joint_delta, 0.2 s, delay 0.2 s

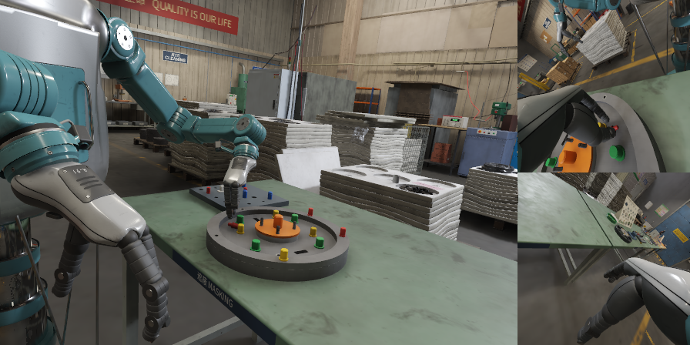R joints 19 11 -11 121 6 -96 15, 473 -206 137, 0 0 -100, 100 0 0, 96, tips 15 -12 123, 21 106 124, 4 106 125. L joints 13 47 -13 103 80 -78 -60, 391 283 67, 0 0 -100, -22 97 0, 4, tips 15 -32 124, 16 -60 125, 6 -43 74. Torso joints 352. Base. Camera 694 -434 342, -31 93 -21, 94 34 9

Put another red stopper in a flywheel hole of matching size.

L497494495489494508490502t500501501i499498500m500500501 B500500500
